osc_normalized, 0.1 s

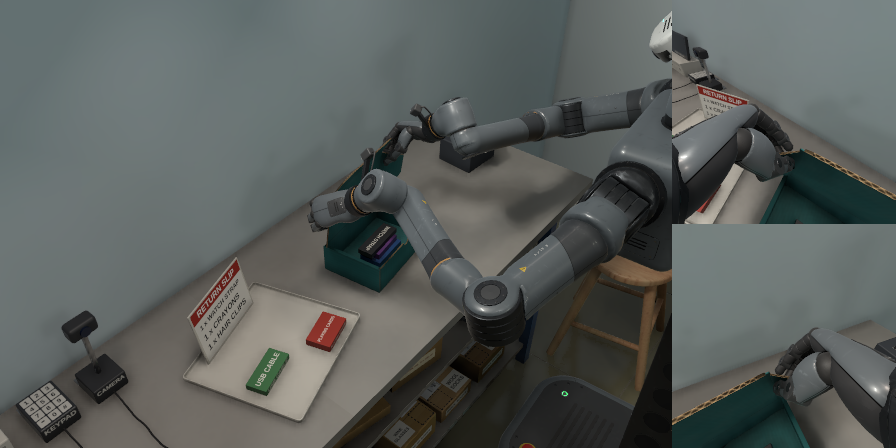R 652 87 195, 36 56 -75, 76 -64 -12, 8, tips 16 34 123, 25 59 125, 6 58 125, -14 61 121. L 633 337 196, 44 -49 -75, -65 -75 11, 8, tips 16 -34 124, 24 -58 125, 6 -59 125, -14 -61 121. Camera -162 1241 1165, 50 -58 -64, -78 -62 -4

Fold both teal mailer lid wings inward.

[0.000, 0.016, 0.000, 0.053, 0.001, -0.092, 0.88, 0.000, 0.000, 0.000, 0.000, 0.000, 0.000, 0.000, 0.000, 0.000, 0.000, -0.008, 0.000, 0.001, -0.007, -0.003, -0.046, -0.013, 0.106, 0.89, 0.000, 0.000, 0.000, 0.000, 0.000, 0.000, 0.000, 0.000, 0.000, 0.000, 0.008, -0.001]
